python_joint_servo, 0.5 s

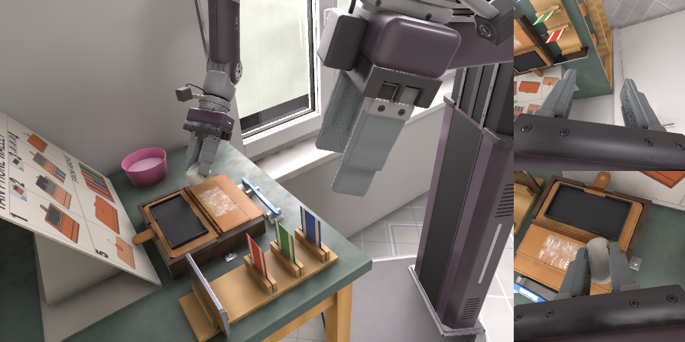R joints -18 67 21 82 133 37 9, 510 66 95, 37 59 -72, 85 -52 1, 27. L joints 58 -4 44 107 -144 -28 91, 293 440 323, 33 0 -94, 0 100 0, 59. Torso joints 859. Base. Camera 359 706 499, 3 -83 -56, -99 4 -12
right.servo_j([-0.323, 1.161, 0.373, 1.438, 2.318, 0.648, 0.159])
right.gripper.move(0.027)
left.servo_j([1.007, -0.071, 0.764, 1.859, -2.509, -0.489, 1.591])
left.gripper.move(0.059)
torso.move(0.859)
base.move(0.000, 0.000, 0.000)

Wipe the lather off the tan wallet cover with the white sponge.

right.servo_j([-0.338, 1.240, 0.371, 1.369, 2.333, 0.655, 0.162])
right.gripper.move(0.026)
